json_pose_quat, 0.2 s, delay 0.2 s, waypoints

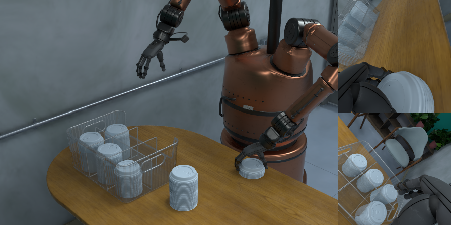R 590 -74 944, 0 0 -100, 100 0 0, 81, tips 13 -10 103, 18 89 104, 3 90 105, -11 90 102. L 420 265 620, -1 0 -100, -65 76 0, 81, tips 13 16 101, 18 -89 104, 3 -87 105, -11 -84 102. Camera 1686 1253 1615, -59 -67 -44, -74 67 -2
{"right": {"position": [0.590, -0.074, 0.944], "rotation": [0.000, -0.707, -0.707, 0.000], "gripper": 0.081, "thumb": [0.013, -0.010, 0.103], "index": [0.018, 0.089, 0.104], "middle": [0.003, 0.090, 0.105], "ring": [-0.011, 0.090, 0.102]}, "left": {"position": [0.420, 0.265, 0.620], "rotation": [0.003, 0.344, -0.939, -0.001], "gripper": 0.081, "thumb": [0.013, 0.016, 0.101], "index": [0.018, -0.089, 0.104], "middle": [0.003, -0.087, 0.105], "ring": [-0.011, -0.084, 0.102]}}

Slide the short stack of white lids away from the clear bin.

{"right": {"position": [0.589, -0.074, 0.944]}, "left": {"position": [0.418, 0.266, 0.620], "gripper": 0.076, "thumb": [0.012, 0.010, 0.103], "index": [0.018, -0.085, 0.105], "middle": [0.003, -0.086, 0.106], "ring": [-0.010, -0.083, 0.102]}}
